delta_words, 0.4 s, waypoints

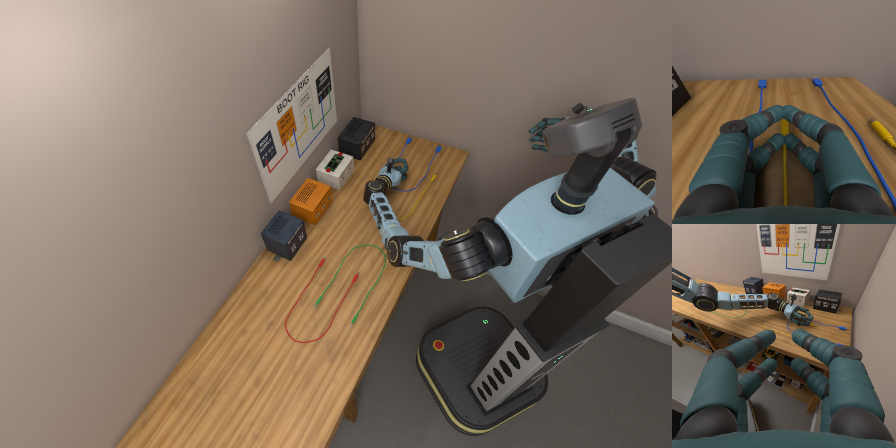R 550 863 925, -95 31 6, 6 0 100, 16, tips 19 -16 131, 19 16 131, -19 16 131, -19 -16 131. L 164 1098 1073, 54 24 81, 83 0 -55, 0, tips 19 4 132, 19 -7 132, -19 -6 133, -19 7 132. Base. Camera 1945, -7 80 59, 100 8 0

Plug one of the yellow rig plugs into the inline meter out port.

R right 0 open 1t500500500i500500500m500500500r500500500 L down 1 tipaway 0t500489495i500518490m500519490r500481490 B500500500
